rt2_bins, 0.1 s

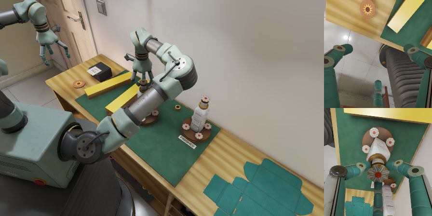R 486 -253 278, 0 0 -100, 66 -75 0, 36, tips 0 -25 146, 22 13 145, -23 14 145. L 527 245 319, 0 -1 -100, 40 -91 1, 109, tips 0 63 147, 54 -31 147, -54 -31 147. Base. Camera -202 -465 898, 65 10 -75, 20 -98 4

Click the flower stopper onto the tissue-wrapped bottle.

0 128 128 132 128 128 128 170 128 123 128 132 130 128 124 130 128 128 128 128 128 128 128 0 128 130 128 130 127 128 126 127 128 128 128 128
